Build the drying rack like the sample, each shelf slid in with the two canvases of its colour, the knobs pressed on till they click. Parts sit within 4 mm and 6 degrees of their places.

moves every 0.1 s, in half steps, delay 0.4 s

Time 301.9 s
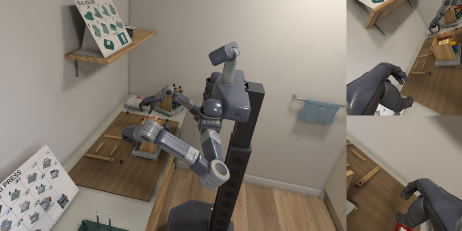C529 R469715648480598504405480522040t515519624i523574626m506575626r490541566l479539560e570712645 L470668480486597522553526419038t516480625i524427625m506427625r490460566l479461559e554662432

R494530546495558496500
R495530548496558495500
R495528548495556494500e453480514
R494528546495556494500e450474516
R494528546495556494500
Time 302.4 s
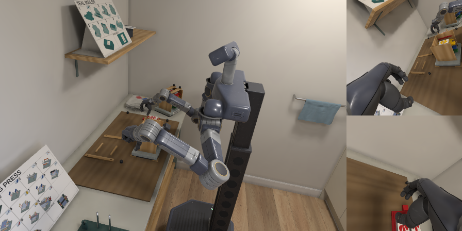C529 R467723659486599507426484565040t515519624i523574626m506575626r490541566l479539560e565713642 L470668480486597522553526419038t516480625i524427625m506427625r490460566l479461559e554662432

R495530548495556494500
R494530549495556494500
R492528547494556492500
R495526544494550492500
R497526537497544492500
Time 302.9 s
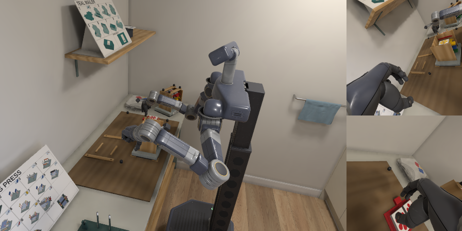C529 R466732672496600508469492595040t515519624i523574626m506575626r490541566l479539560e553708645 L470668480486597522553526419038t516480625i524427625m506427625r490460566l479461559e554662432

R500528527498532494500
R502528516498518497500
R503518508500508500500
hold
hold
